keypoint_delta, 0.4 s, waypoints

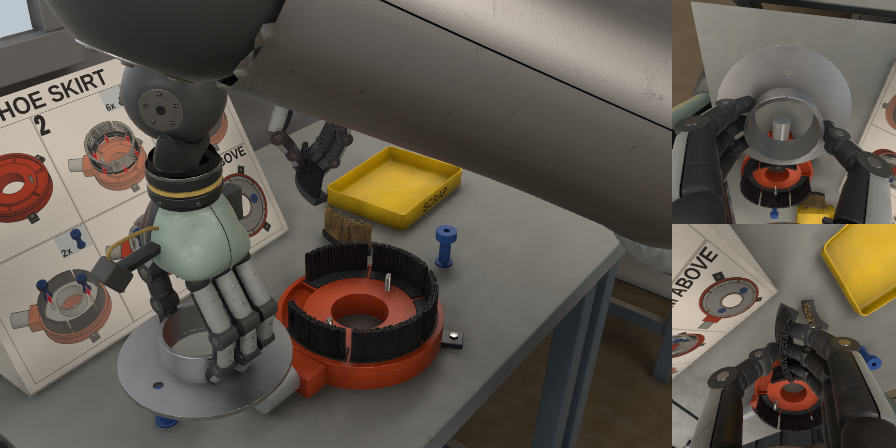R -35 450 892, -6 100 4, 94 5 33, 1, tips 0 -12 144, 23 11 147, 0 7 146, -23 9 147. L -118 449 539, 0 100 1, -77 0 64, 74, tips 0 47 145, 23 -38 147, 0 -45 147, -23 -40 147. Base. Camera 593, 0 53 85, 100 0 0

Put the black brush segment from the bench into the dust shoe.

R496511345491498502484500484t500528484i500483492m500486493r500482491 L500499500512500489488500509t500486499i500505499m500512500r500506499 B500500500
